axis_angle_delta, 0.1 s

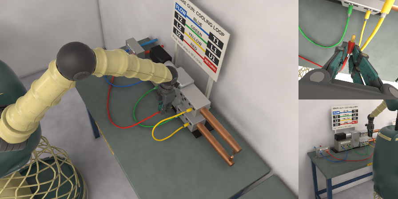R 743 -353 207, -3 0 -100, -8 -100 1, 14. Camera 228 -1034 1321, 34 54 -78, 85 -52 1

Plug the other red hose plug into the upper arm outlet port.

position: 3.6 0.5 -0.9; rotation: 0.08 -0.22 0.97 3.0; gripper: 0.0
